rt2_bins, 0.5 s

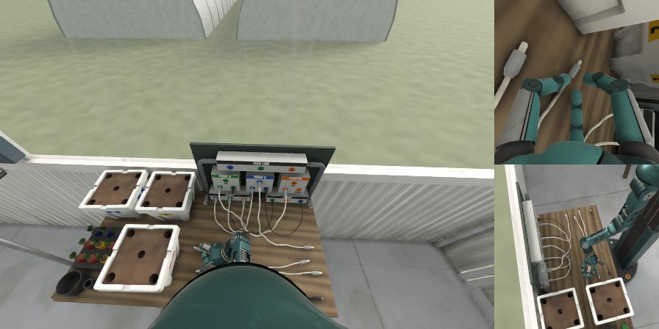R 380 167 800, 43 67 -60, 89 -21 39, 24, tips 0 -21 152, 18 10 152, -18 10 153. Base. Camera 109 -8 1694, 67 -7 -74, -10 -100 0

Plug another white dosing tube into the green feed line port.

0 135 146 123 128 126 131 213 128 128 128 128 128 128 128 128 128 128 128 128
